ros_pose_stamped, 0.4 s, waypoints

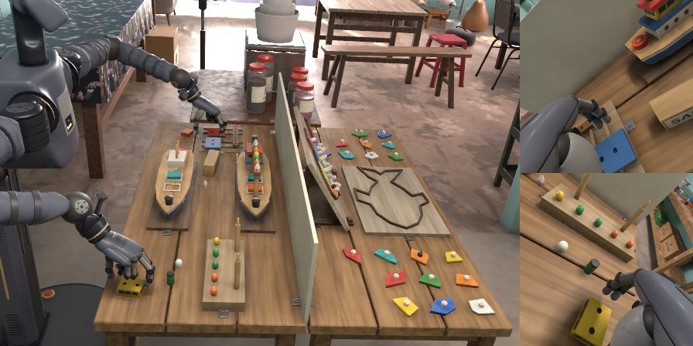R 317 -419 47, 0 0 -100, 97 -24 0, 76, tips 15 1 124, 24 92 125, 6 92 125, -10 40 66, -21 39 60. L 534 348 81, 0 0 -100, -100 8 0, 70, tips 15 -4 124, 24 -89 126, 7 -89 125, -10 -40 66, -22 -39 60. Camera 467 -1463 914, 13 87 -48, 99 -11 6
right_pose: {position: {x: 0.3166, y: -0.4195, z: 0.0467}, orientation: {x: -0.787, y: -0.618, z: -0.003, w: 0.000}}
right_gripper: {position: 0.0757}
right_thumb: {thumb_x: 0.0154, thumb_y: 0.0015, thumb_z: 0.1242}
right_index: {index_x: 0.0239, index_y: 0.0919, index_z: 0.1252}
right_middle: {middle_x: 0.0062, middle_y: 0.0924, middle_z: 0.1254}
right_ring: {ring_x: -0.0096, ring_y: 0.0404, ring_z: 0.0657}
right_little: {little_x: -0.0213, little_y: 0.0388, little_z: 0.0596}
left_pose: {position: {x: 0.5340, y: 0.3476, z: 0.0808}, orientation: {x: 0.679, y: -0.734, z: -0.002, w: 0.001}}
left_gripper: {position: 0.0699}
left_thumb: {thumb_x: 0.0147, thumb_y: -0.0043, thumb_z: 0.1242}
left_index: {index_x: 0.0238, index_y: -0.0893, index_z: 0.1256}
left_middle: {middle_x: 0.0065, middle_y: -0.0891, middle_z: 0.1252}
left_ring: {ring_x: -0.0097, ring_y: -0.0401, ring_z: 0.0661}
left_little: {little_x: -0.0216, little_y: -0.0392, little_z: 0.0597}

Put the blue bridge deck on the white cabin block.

right_pose: {position: {x: 0.3167, y: -0.4196, z: 0.0466}, orientation: {x: -0.787, y: -0.618, z: -0.003, w: 0.000}}
right_gripper: {position: 0.0754}
right_thumb: {thumb_x: 0.0155, thumb_y: 0.0015, thumb_z: 0.1242}
right_index: {index_x: 0.0239, index_y: 0.0921, index_z: 0.1252}
right_middle: {middle_x: 0.0062, middle_y: 0.0920, middle_z: 0.1254}
right_ring: {ring_x: -0.0096, ring_y: 0.0404, ring_z: 0.0658}
right_little: {little_x: -0.0207, little_y: 0.0389, little_z: 0.0590}
left_pose: {position: {x: 0.5522, y: 0.3815, z: 0.0536}, orientation: {x: 0.680, y: -0.734, z: -0.001, w: 0.000}}
left_gripper: {position: 0.0703}
left_thumb: {thumb_x: 0.0148, thumb_y: -0.0040, thumb_z: 0.1239}
left_index: {index_x: 0.0238, index_y: -0.0894, index_z: 0.1256}
left_middle: {middle_x: 0.0065, middle_y: -0.0895, middle_z: 0.1248}
left_ring: {ring_x: -0.0097, ring_y: -0.0401, ring_z: 0.0659}
left_little: {little_x: -0.0212, little_y: -0.0393, little_z: 0.0591}
